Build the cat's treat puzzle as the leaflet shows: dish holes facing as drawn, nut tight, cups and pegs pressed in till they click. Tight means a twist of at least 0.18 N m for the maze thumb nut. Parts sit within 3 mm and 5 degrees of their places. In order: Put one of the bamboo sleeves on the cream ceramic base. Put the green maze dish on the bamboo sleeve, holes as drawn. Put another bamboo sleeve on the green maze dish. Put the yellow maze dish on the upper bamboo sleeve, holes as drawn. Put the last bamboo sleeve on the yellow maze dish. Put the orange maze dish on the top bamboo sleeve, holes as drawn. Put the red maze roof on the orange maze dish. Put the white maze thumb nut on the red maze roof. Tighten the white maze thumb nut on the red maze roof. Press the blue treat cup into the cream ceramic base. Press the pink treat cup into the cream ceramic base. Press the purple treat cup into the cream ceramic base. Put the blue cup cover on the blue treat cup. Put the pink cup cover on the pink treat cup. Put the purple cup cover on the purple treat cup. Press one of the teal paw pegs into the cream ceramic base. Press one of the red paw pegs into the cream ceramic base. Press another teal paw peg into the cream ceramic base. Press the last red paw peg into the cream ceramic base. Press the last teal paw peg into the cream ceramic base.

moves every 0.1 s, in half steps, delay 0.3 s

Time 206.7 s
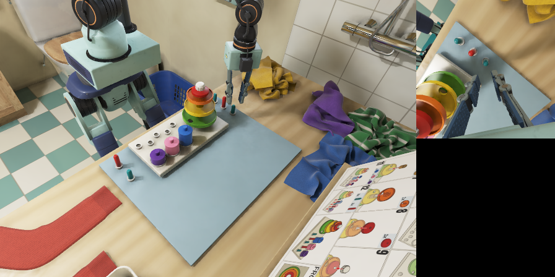C547 R528634420500600499598500520029e465505436

hold
hold
R501516499
R500534497
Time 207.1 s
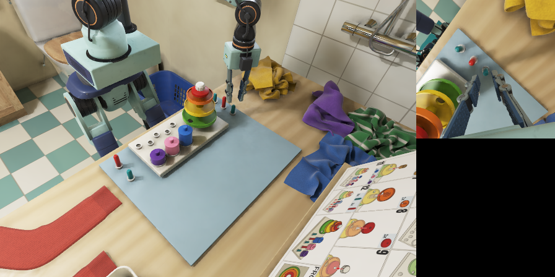C547 R528636424500600500597500524029e466505437

R500548497
R500550500
R500544500
R500530500
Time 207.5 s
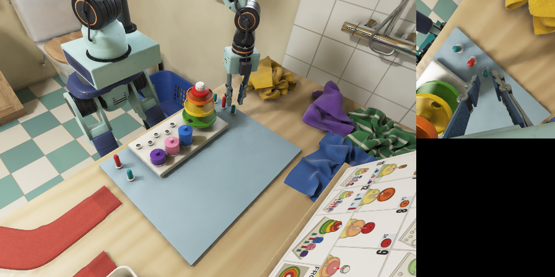C547 R528641424500600500597500524029e468507436

R499514499
hold
hold
hold
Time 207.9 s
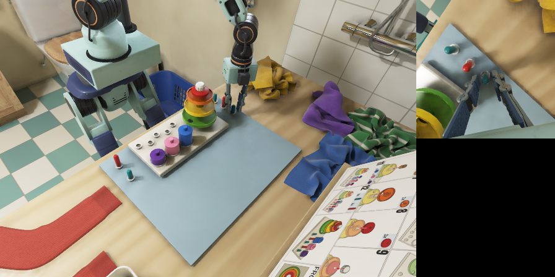C547 R528649424500600500597500524029e473511435

R500500500500500500471
hold
hold
hold
hold
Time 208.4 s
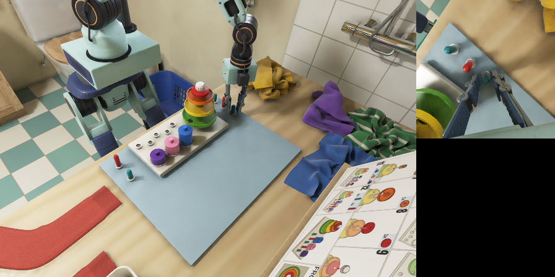C547 R528649424500600500597500524023e473511435

hold
hold
hold
R500480497500496500500
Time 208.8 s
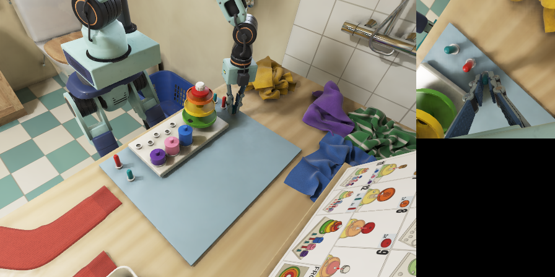C547 R528649424500600500597500524013e473511435

R497456492500488500500
R490436468500470500500
R481426445500452500500
R475424428501444501500
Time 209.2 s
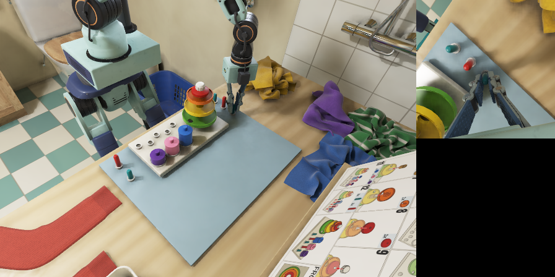C547 R528644423501600500596499528012e470509435

R470428423501442501500
R464430423500440500500
R451432427500440500500
R440436438500442500500
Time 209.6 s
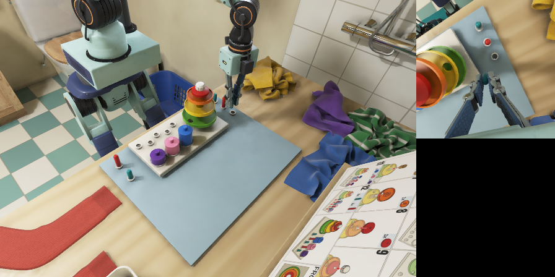C547 R523630411500600500581500558012e461504431

R429442450500442500500
R413452468499440501500
R402466488499440501500
R397490511500440503500
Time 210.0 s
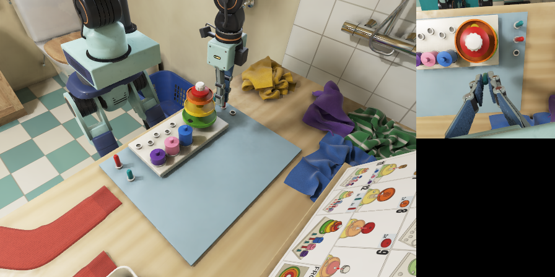C547 R510614395501600500543499590012e444497429

R397516525501440501500
R411548531501440501500
R431572530499442501500
R455590523499442501500
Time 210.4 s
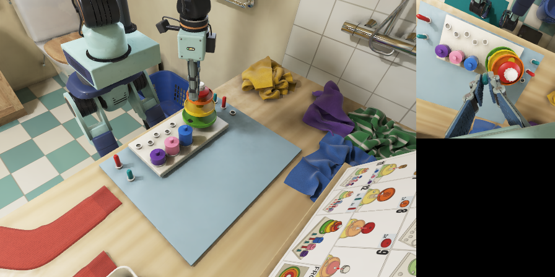C547 R490611395501600500505500600012e433492437

R470596516500444500500
R485586507500458500500
R494562503500474500500e523518445
R497532503e512510467
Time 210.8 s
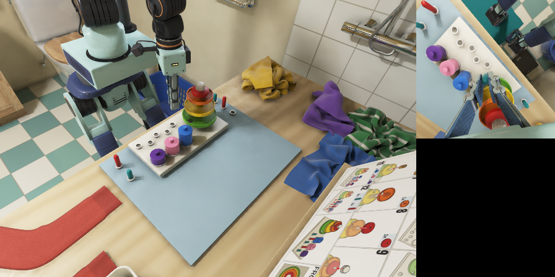C547 R476630401500600500457500590012e432493435

Re503502491
hold
hold
R501508499
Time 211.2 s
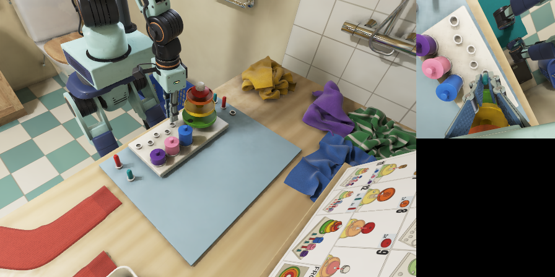C547 R476639402500600501447499585013e435495427

R501516499
R501522499
R500522500
R499520501
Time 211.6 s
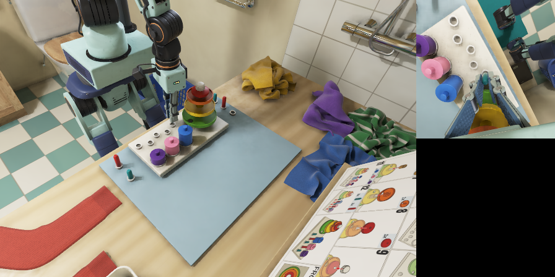C547 R476640402500600501447500585013e436496426

R499520499
hold
hold
hold
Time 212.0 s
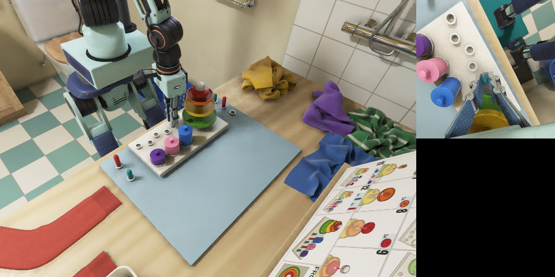C547 R476643402500600500447500585013e438497423

R499502499
R499496499
R499494499
hold
hold
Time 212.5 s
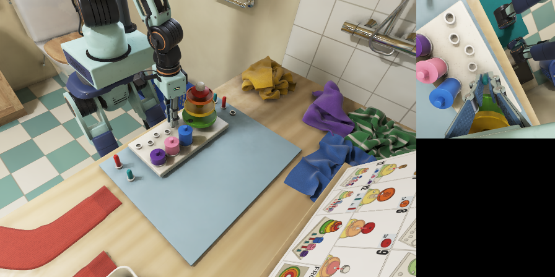C547 R476644402500600501447500585013e439498423

R499496499499498501515
hold
hold
hold
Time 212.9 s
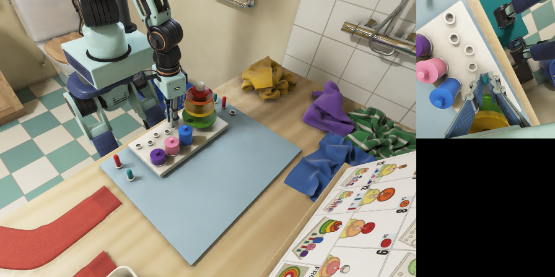C547 R476644402500600500447500585016e438497423

R501500501
hold
R500488500
R500470500
